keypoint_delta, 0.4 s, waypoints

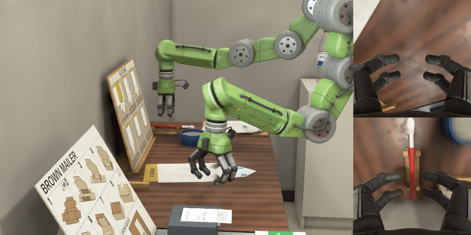R -40 541 2248, 0 100 0, -10 0 -99, 36, tips 19 -26 131, 18 26 131, -18 26 131, -18 -26 131. L 99 567 1571, -5 100 5, 74 7 -66, 44, tips 19 30 130, 18 -30 130, -18 -30 131, -18 30 130. Base. Camera 617, 0 24 97, 100 0 0

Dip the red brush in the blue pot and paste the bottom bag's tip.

R501537500498499489500499510t500506500i500494500m500494500r500506500 L500500500504500497497499503t500500500i500500500m500500500r500500500 B500500500
